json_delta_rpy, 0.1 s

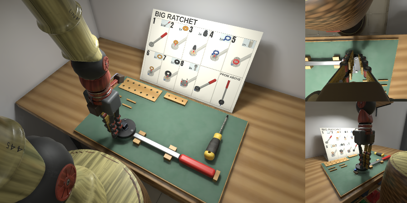R 290 92 71, 0 0 -100, 3 100 0, 16. Camera 18 -244 654, 56 35 -75, 47 -88 -6

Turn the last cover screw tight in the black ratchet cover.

{"arm": {"position": {"x": 0.1, "y": 0.1, "z": -1.1}, "grip": 0.00}}
